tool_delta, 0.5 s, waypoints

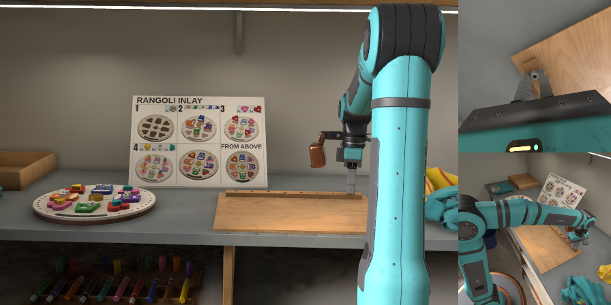R 347 369 1396, 0 100 0, -24 0 -97, 17. Camera 404, 0 19 98, 100 -2 0

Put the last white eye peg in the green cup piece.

R500501494501500500497
